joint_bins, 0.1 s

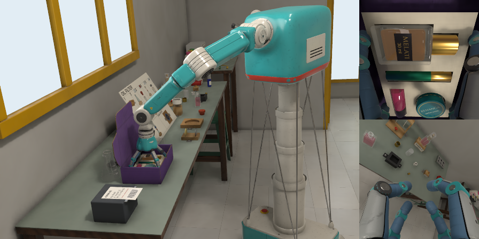R joints 32 48 -10 123 43 -86 110, 526 -297 349, 74 15 -66, 32 -94 14, 36, tips 0 -24 123, 25 0 123, 0 25 123, -25 0 123. L joints 2 83 -44 63 104 -48 48, 239 722 23, 3 1 -100, -24 -97 -2, 126, tips 0 84 116, 85 0 115, 0 -84 116, -84 0 116. Torso joints 560. Base. Camera -857 1698 685, 65 -70 -31, -75 -66 -8

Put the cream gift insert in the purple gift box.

128 128 128 128 128 128 128 73 128 128 128 128 128 128 128 128 128 128 128 128 128 127 128 127 127 128 128 255 128 128 128 128 128 128 128 128 128 128 128 128 128 128 128 128
